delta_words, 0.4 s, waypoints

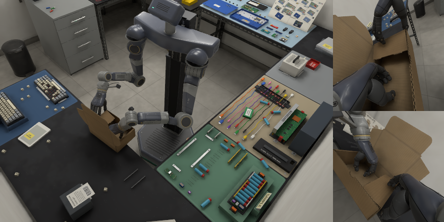R -364 1221 1038, 1 96 -29, -26 -28 -92, 75, tips 15 5 125, 21 92 126, 5 98 125, -12 93 121, -28 94 107. L -264 1277 914, 2 100 0, 99 -2 -14, 27, tips 15 -25 124, 21 -68 125, 4 -67 125, -13 -68 121, -27 -70 109. Base. Camera 2075, 2 75 66, 100 -3 0

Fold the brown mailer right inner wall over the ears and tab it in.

R left 3 down 8 near 10 tipaway 1 ccw 5 close 50t501532495i500481500m499483500r499499501l500499501 L right 4 down 14 cw 1 tipright 2 open 3t500500500i501498501m500499501r500500500l500501500 B500500500
